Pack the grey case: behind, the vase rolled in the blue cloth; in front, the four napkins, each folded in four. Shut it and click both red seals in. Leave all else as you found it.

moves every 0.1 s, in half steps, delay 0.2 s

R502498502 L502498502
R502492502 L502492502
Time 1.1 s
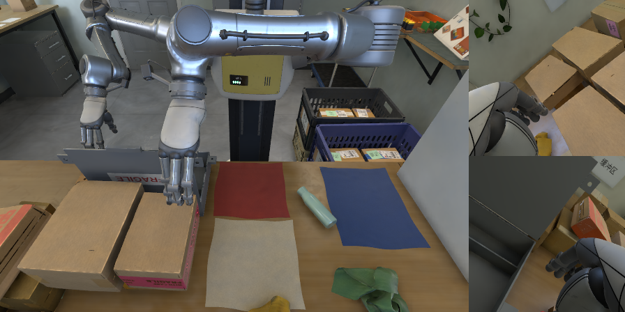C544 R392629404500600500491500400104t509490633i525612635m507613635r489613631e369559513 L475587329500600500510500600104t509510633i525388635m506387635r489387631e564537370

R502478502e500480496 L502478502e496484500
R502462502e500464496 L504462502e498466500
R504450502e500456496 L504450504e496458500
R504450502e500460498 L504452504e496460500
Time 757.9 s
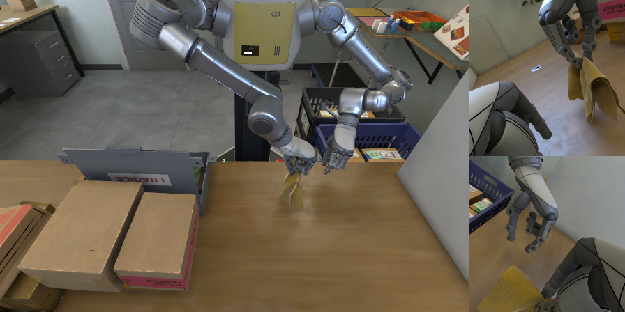C544 R546633372500600500600500493000t517543633i518559635m507549568r489547560e453538408 L577646390477596487514516598016t515472634i516427636m507453580r489457572e660615475

Rt501514495
Rt501514495
Rt501514495
Rt501514495
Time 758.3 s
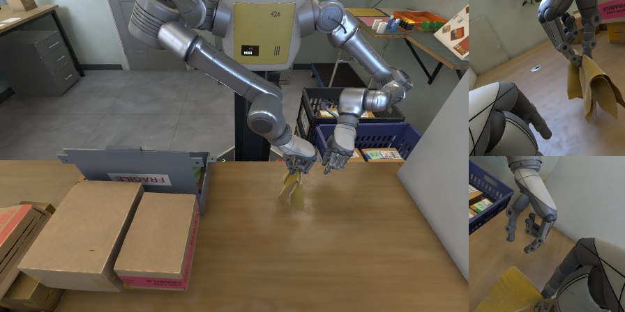C544 R546632372500600500600500493000t517543633i518559635m507549568r489547560e453538408 L577646390477596487514516598016t515472634i516427636m507453580r489457572e660615475

Rt501514495
Rt501514495
Rt501514495
Rt501514495
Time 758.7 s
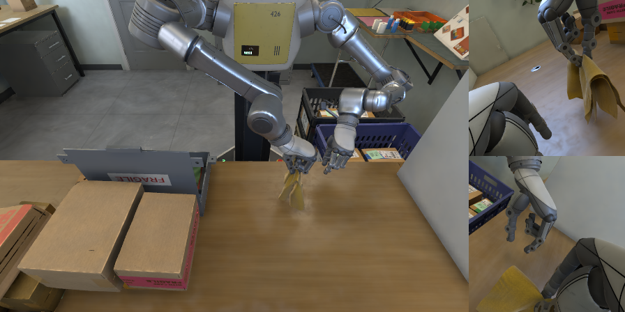C544 R546632372500600500600500493000t517543633i518559635m507549568r489547560e453538408 L577646390477596487514516598016t515472634i516427636m507453580r489457572e660615475

Rt501514495
Rt501514495
R496494504t501514495
R494488506t501514495
R492482506t501514495
R488476508t501514495
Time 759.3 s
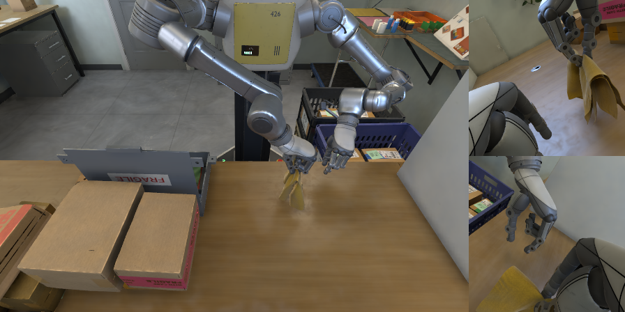C544 R545632372500600500600500493000t517543633i518559635m507549568r489547560e453537408 L577646390477596487514516598016t515472634i516427636m507453580r489457572e660615475

R482472512t501514495
R480468512t501514495
R478468512t501514495
R476468510t501514495e478484508
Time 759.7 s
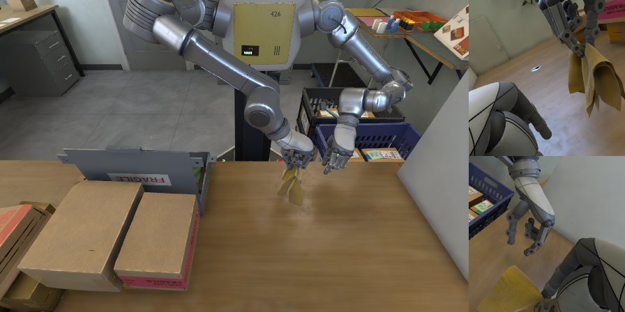C544 R543627374500600500600500492000t517543633i518559635m507549568r489547560e449533410 L577646390477596487514516598016t515472634i516427636m507453580r489457572e660615475

R474470512t501514495e474484510
R472472512500498500500t501514495e474488510
R470476512t501514495
R470478512t501514495
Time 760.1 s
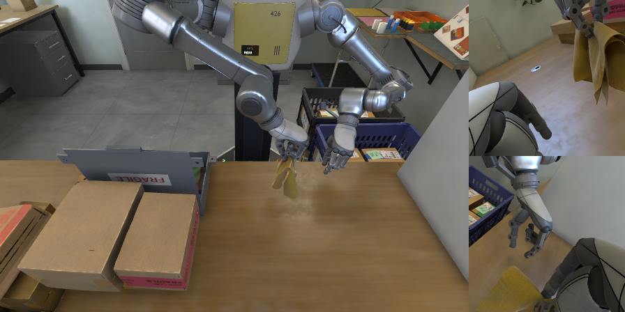C544 R538620376500600499600500493000t517543633i518559635m507549568r489547560e443528412 L577646390477596487514516598016t515472634i517427636m507453580r489457572e660615475

R470480512t501514495
R468482512t501514495
R466486512t501514495
R466490512t501514495
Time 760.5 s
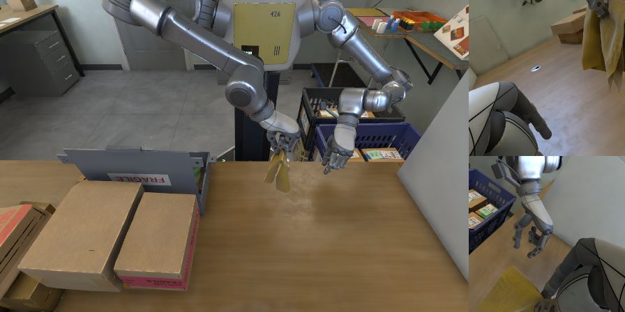C544 R532616378500600499600500493000t517543633i518559635m507549568r489547560e436526415 L577645390477596487514516598016t515472634i516427636m507453580r489457572e660615475

R464492512502498500500t501514495
R460492512t501514495e468502512
R458492512t501514495
R456492512t501514495
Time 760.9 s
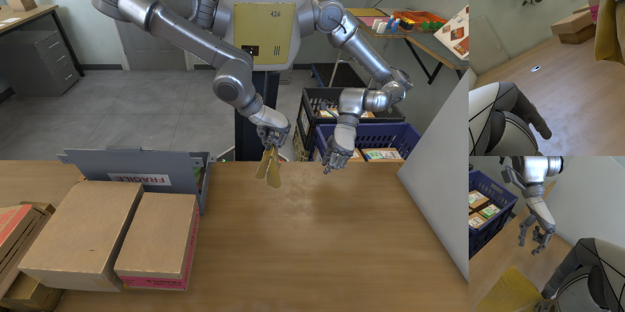C544 R524614380500600500600500494000t517543633i518559635m507549568r489547560e429525419 L577646390477596487514516598016t515472634i516427636m507453580r489457572e660615475

R454494514t501514495
R452492514t501514495
R450494514t501514495
R448494512500498500500t501514495e460504524
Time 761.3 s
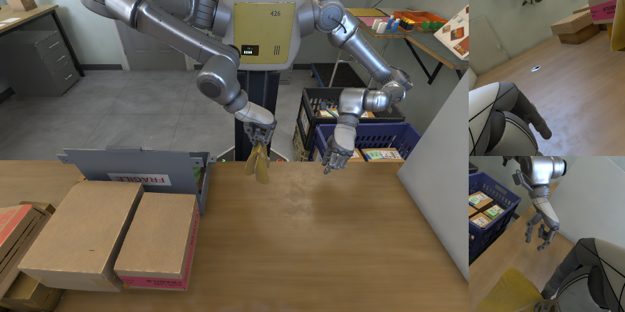C544 R515612383500600500600500494000t517543633i518559635m507549568r489547560e420525423 L577646390477596487514516598016t515472634i516427636m507453580r489457572e660615475

R446494514t501514495
R446494512t501514495
R446496512t501514495
R446496512t501514495
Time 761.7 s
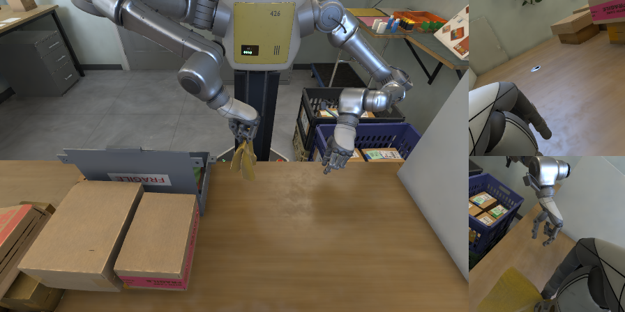C544 R504611385501600500600499495000t517543633i518559635m507549568r489547560e411525430 L577646390477596487514516598016t515472634i516427636m507453580r489457572e660615475

R446496510t501514495e466506528
R446496510t501514495e470502528
R448498510t501514495
R448498508500498502500t501514495
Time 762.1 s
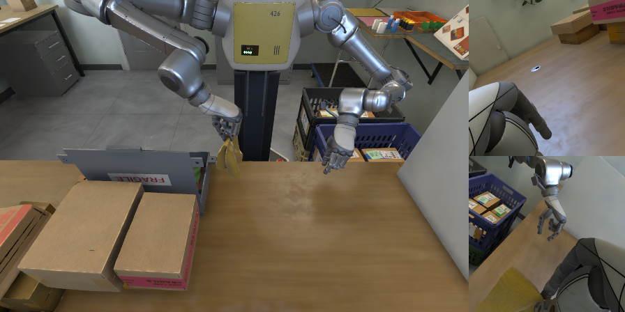C544 R492611387501600500600499495000t517543633i518559635m507549568r489547560e403526437 L576646390477596487514516598016t515472634i516427636m507453580r489457572e660615475

R446498506t501514495
R446498506t501514495
R448498506t501514495
R448500506t501514495e478504526
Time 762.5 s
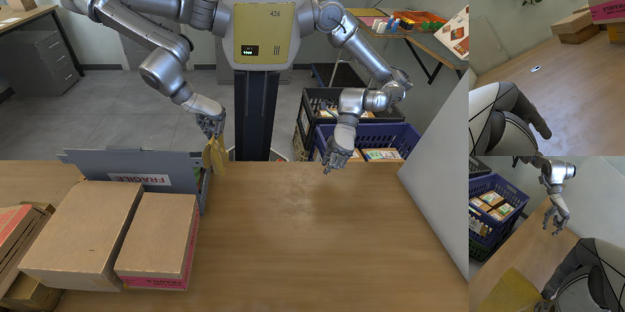C544 R480611389500600500600500496000t517543633i518559635m507549568r489547560e396528444 L576645390477596487514516598016t515472634i516427636m507453580r489457572e660615475

R446500506t501514495e480502526
R444498506t501514495e478506528
R444498508t501514495e480508526
R446498506t501514495e482504526
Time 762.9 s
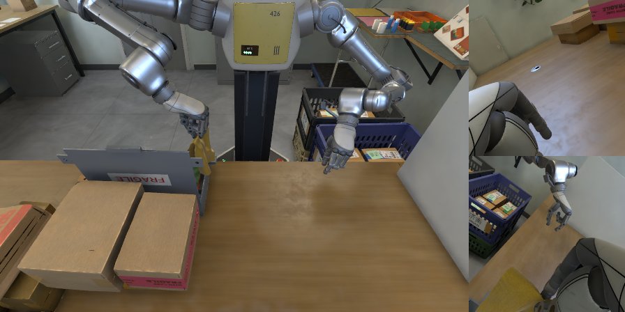C544 R469611390500600500600500496000t517543633i518559635m507549568r489547560e390529451 L576645390477596487514516598016t515472634i516427636m507453580r489457572e660615475

R446498506t501514495e484504524
R444498506t501514495e484506524
R444498506t501514495e486502524
R444500508t501514495
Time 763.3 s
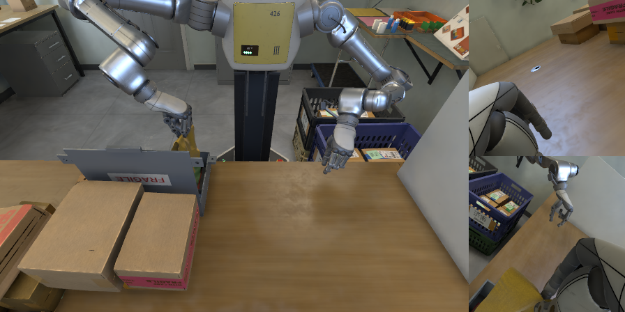C544 R457611391500600500600500496000t517543633i518559635m507549568r489547560e386530458 L576645390477596487514516598016t515472634i517427636m507453580r489457572e660615475

R446498506t501514495
R446498506t501514495
R446498506t501514495
R446500506t501514495
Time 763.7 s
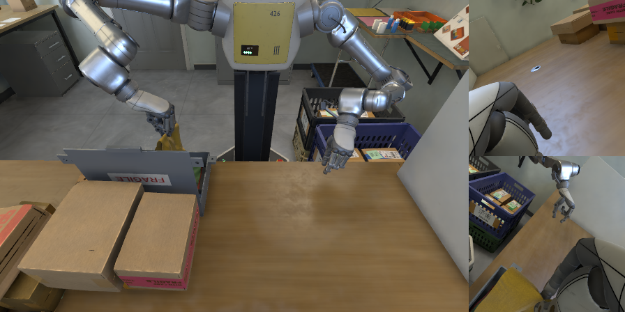C544 R445611392500600500600500496000t517543633i518559635m507549568r489547560e383530464 L576645390477596487514516598016t515472634i516427636m507453580r489457572e660615475

R448498506t501514495
R448498506t501514495
R448498506t501514495
R450498506t501514495e496498512
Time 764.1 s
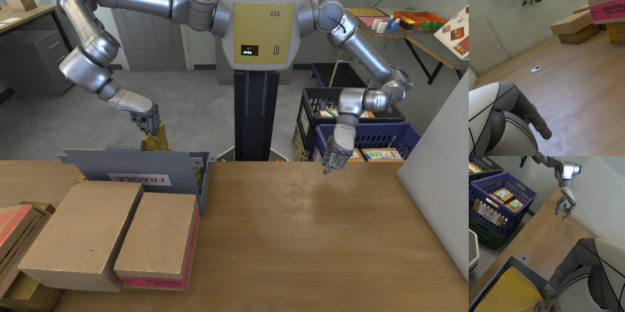C544 R433611393500600500600500496000t517543633i518559635m507549568r489547560e381531469 L576645390477596487514516598016t515472634i516427636m507453580r489457572e660615475

R452498506t501514495e498496508
R452498506t501514495
R452500506t501514495
R452500506t501514495
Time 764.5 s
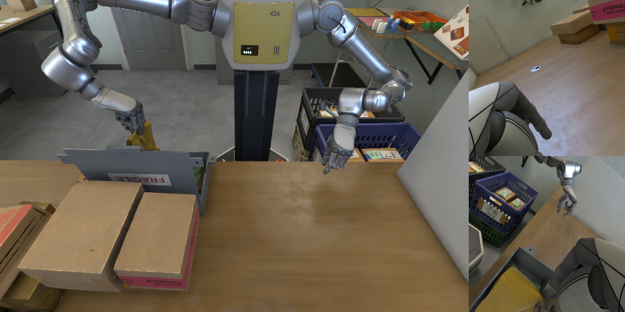C544 R422611394500600500600500496000t517543633i518559635m507549568r489547560e379531472 L576645390477596487514516598016t515472634i516427636m507453580r489457572e660615475

R452500504t501514495
R452500504t501514495
R454502504t501514495
R456502504t501514495
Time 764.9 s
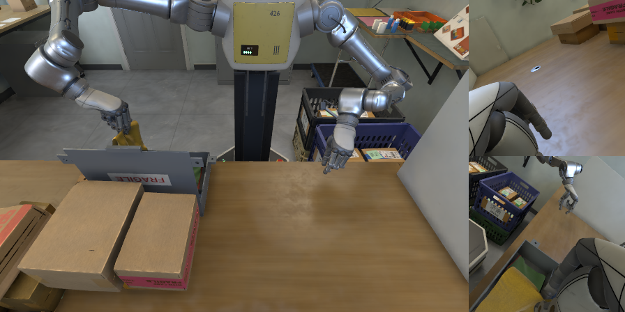C544 R411611395500600500600500496000t517543633i518559635m507549568r489547560e378532474 L576645390477596487514516598016t515472634i516427636m507453580r489457572e660615475

R456502502t501514495
R458504502t501514495
R462504504t501514495
R464504504t501514495
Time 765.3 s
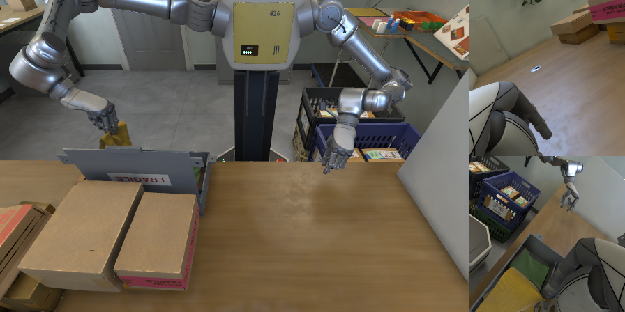C544 R401612396500600500600500496000t517543633i518559635m507549568r489547560e378534474 L576645390477596487514516598016t515472634i517427636m507453580r489457572e660615475

R466504504t501514495e504498490
R470506502t501514495e504502488
R474510502t501514495e502508488
R474516504t501514495
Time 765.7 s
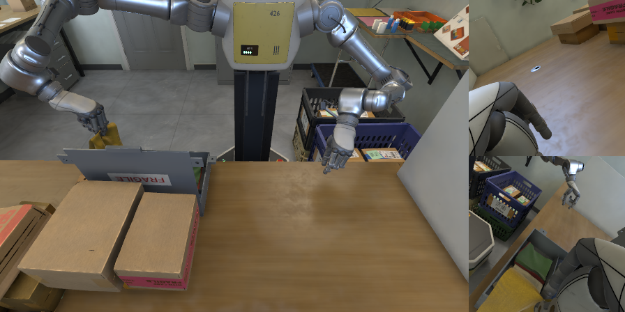C544 R393614396500600500600500496000t517543633i518559635m507549568r489547560e378534473 L576645390477596487514516598016t515472634i517427636m507453580r489457572e660615475

R476514504t501514495
R482514504t501514495
R488510504t501514495
R492508502t501514495
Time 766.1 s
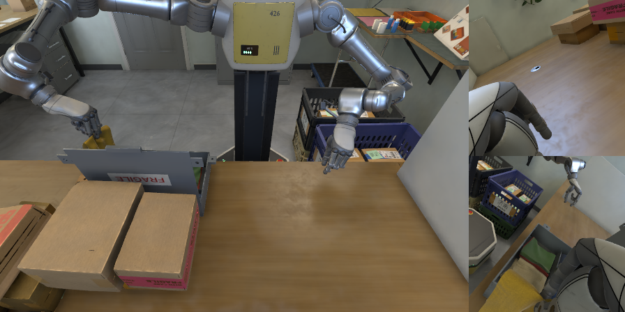C544 R387617396500600500600500496000t517543633i518559635m507549568r489547560e378536472 L576645390477596487514516598016t515472634i517427636m507453580r489457572e660615475

Rt501514495
Rt501514495
Rt501514495
Rt501514495
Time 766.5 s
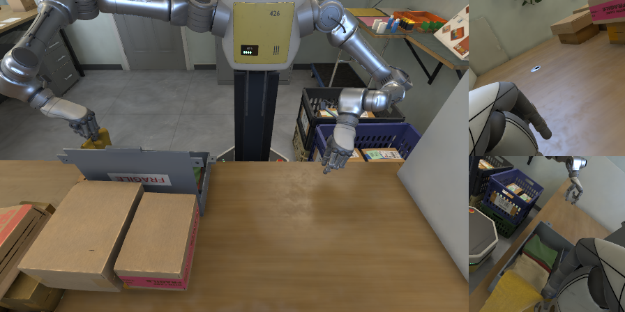C544 R385619396500600500600500496000t517543633i518559635m507549568r489547560e378537472 L576645390477596487514516598016t515472634i516427636m507453580r489457572e660615475

Rt501514495
Rt501514495
Rt501514495
R504496502t501514495
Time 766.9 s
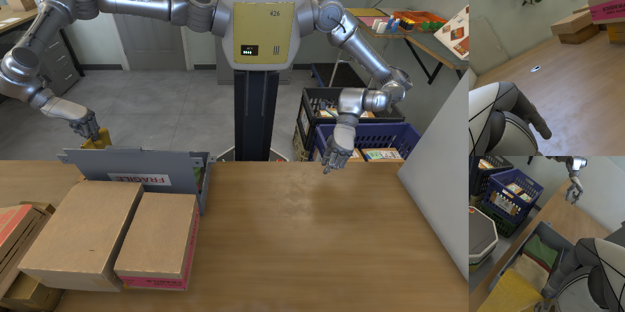C544 R386619396500600500600500496000t517543633i518559635m507549568r489547560e378537472 L576645390477596487514516598016t515472634i516427636m507453580r489457572e659615475

Rt501514495
R504498504t501514495
Rt501514495
R502498502t501514495
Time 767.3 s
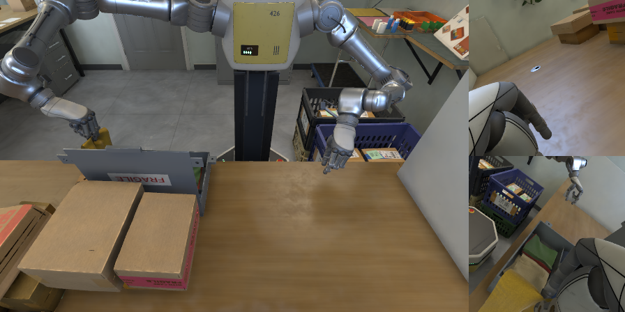C544 R386619396500600500600500496000t517543633i518559635m507549568r489547560e378537472 L576645390477596487514516598016t515472634i516427636m507453580r489457572e659615475

Rt501514495
Rt501514495
Rt501514495
Rt501514495
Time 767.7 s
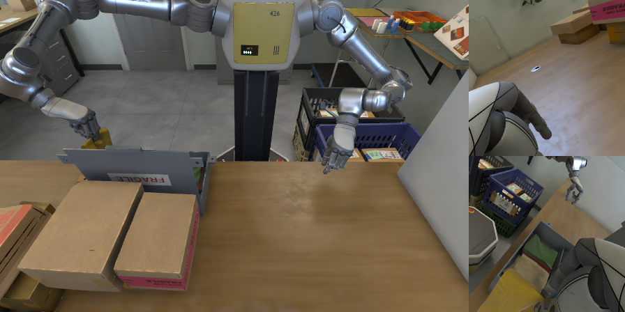C544 R386619396500600500600500496000t517543633i518559635m507549568r489547560e378537472 L576645390477596487514516598016t515472634i516427636m507453580r489457572e659615475

Rt501514495
Rt501514495
Rt501514495
R500498502t501514495
R494498502t501514495
R490500504t501514495
R486504504t501514495
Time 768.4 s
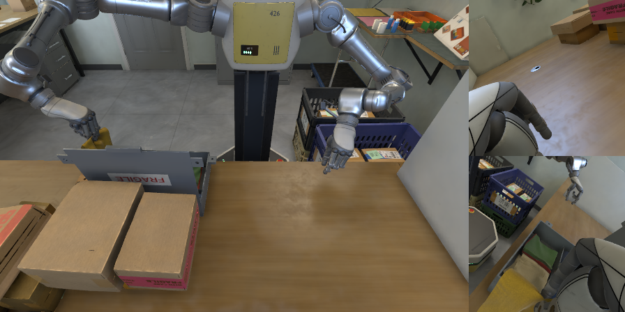C544 R385619396500600500600500496000t517543633i518559635m507549568r489547560e378537472 L576645390477596487514516598016t515472634i516427636m507453580r489457572e660615475

R486508504t501514495
R494512502t501514495
R504516502t501514495
R512518502t501514495
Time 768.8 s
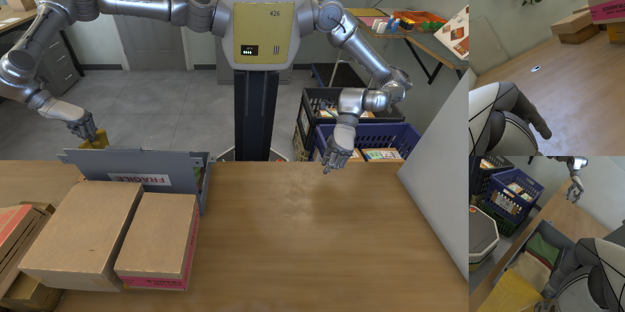C544 R383622397500600500600500496000t517543633i518559635m507549568r489547560e378538471 L576645390477596487514516598016t515472634i516427636m507453580r489457572e660615475

R518518502t501514495
R520516502t501514495
R520514502t501514495
R522512502t501514495
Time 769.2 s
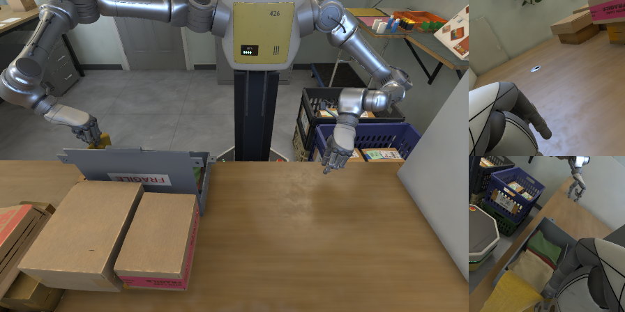C544 R386626397500600500600500496000t517543633i518559635m507549568r489547560e378539470 L576645390477596487514516598016t515472634i516427636m507453580r489457572e660615475

R524512502t501514495
R524510502t501514495
R526510500t501514495e504500490
R526510500t501514495e504500490
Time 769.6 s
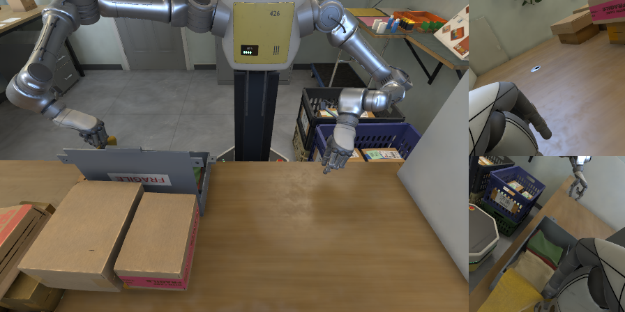C544 R390629397500600500600500496000t517543633i518559635m507549568r489547560e378540470 L576645390477596487514516598016t515472634i516427636m507453580r489457572e659615475

R528510502t501514495e504498492
R526510502t501514495e502504494
R524510500t501514495e502506494
R524510502t501514495e502506490
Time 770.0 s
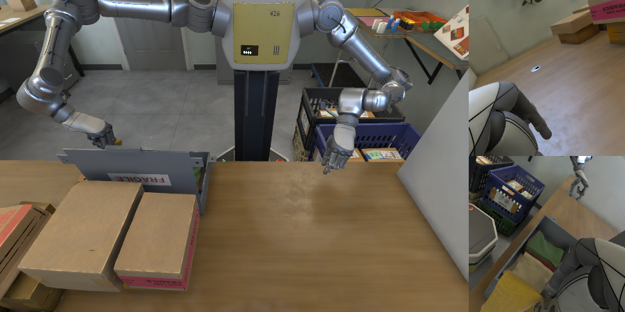C544 R396631396500600500600500496000t517543633i518559635m507549568r489547560e379540469 L576645390477596487514516598016t515472634i516427636m507453580r489457572e660615475

R524510502t501514495e504500492
R524510502t501514495
R524510500t501514495
R524510502t501514495
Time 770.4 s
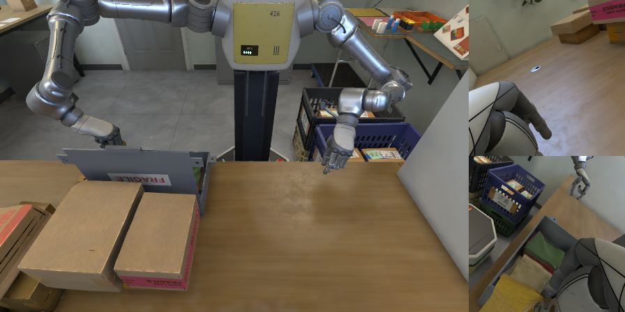C544 R400634396500600500600500496000t517543633i518559635m507549568r489547560e379540468 L576645390477596487514516598016t515472634i516427636m507453580r489457572e660615475

R524510502t501514495
R524512502t501514495
R524512502t501514495
R524512502t501514495
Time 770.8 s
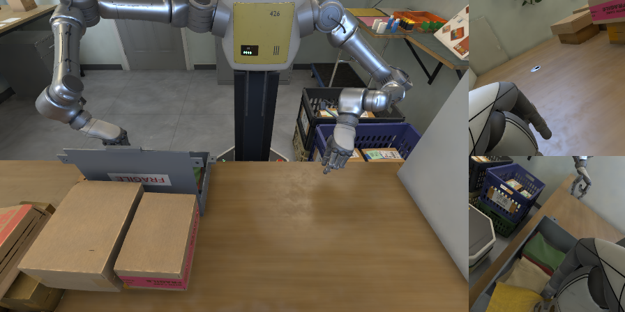C544 R405637396500600500600500496000t517543633i518559635m507549568r489547560e379541467 L576645390477596487514516598016t515472634i516427636m507453580r489457572e660615475

R524512502t501514495
R522512502t501514495
R520514502t501514495
R522514502t501514495
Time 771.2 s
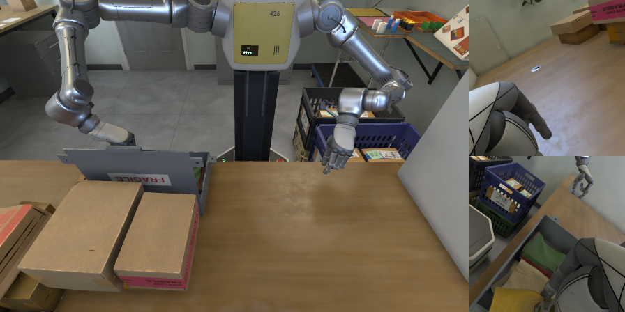C544 R410640396500600500600500496000t517543633i518559635m507549568r489547560e380542465 L576645390477596487514516598016t515472634i516427636m507453580r489457572e660615475

R522514502t501514495
R518512500t501514495
R516510502t501514495
R512508502t501514495
